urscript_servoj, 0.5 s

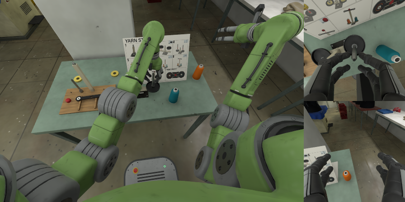R joints 35 5 80 57 52 -104 109, 622 -472 348, 83 -17 -53, -21 -98 -1, 116, tips 18 -66 147, 18 66 147, -18 66 146, -18 -66 147. L joints -29 34 65 12 57 -145 155, 566 -70 162, 1 1 -100, -37 -93 -1, 19, tips 18 18 146, 18 -18 146, -18 -18 146, -18 17 146. Torso joints 587. Base. Camera 102 -11 659, 53 -6 -85, -12 -99 0
servoj([0.6052, 0.0788, 1.3990, 0.9954, 0.9036, -1.8107, 1.9010]) # right
rq_move(20) # right
set_thumb([0.018, -0.066, 0.147]) # right
set_index([0.018, 0.066, 0.147]) # right
set_middle([-0.018, 0.066, 0.146]) # right
set_ring([-0.018, -0.066, 0.147]) # right
servoj([-0.5081, 0.5938, 1.1392, 0.2143, 0.9955, -2.5276, 2.6995]) # left
rq_move(216) # left
set_thumb([0.018, 0.018, 0.146]) # left
set_index([0.018, -0.018, 0.146]) # left
set_middle([-0.018, -0.018, 0.146]) # left
set_ring([-0.018, 0.017, 0.146]) # left
set_torso([0.587])
set_base([0.000, 0.000, 0.0000])

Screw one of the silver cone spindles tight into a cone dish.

servoj([0.6053, 0.0802, 1.3984, 0.9946, 0.9046, -1.8123, 1.9018]) # right
rq_move(19) # right
set_middle([-0.018, 0.065, 0.147]) # right
set_ring([-0.018, -0.065, 0.147]) # right
servoj([-0.5062, 0.6037, 1.1331, 0.2062, 0.9928, -2.5240, 2.7134]) # left
rq_move(230) # left
set_thumb([0.018, 0.014, 0.146]) # left
set_index([0.018, -0.014, 0.146]) # left
set_middle([-0.018, -0.014, 0.146]) # left
set_ring([-0.018, 0.013, 0.146]) # left
set_base([0.000, 0.000, 0.0001])
